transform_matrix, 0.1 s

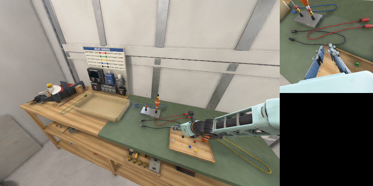R 495 242 58, 36 55 -76, 83 -56 0, 21. Camera -8 189 616, 68 51 -53, 60 -80 0
matrix: 0.422 0.832 0.361 0.495 0.628 -0.555 0.545 0.242 0.654 -0.003 -0.757 0.058; gripper: 0.021

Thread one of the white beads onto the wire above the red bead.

matrix: 0.422 0.832 0.361 0.495 0.629 -0.555 0.544 0.242 0.653 -0.002 -0.757 0.053
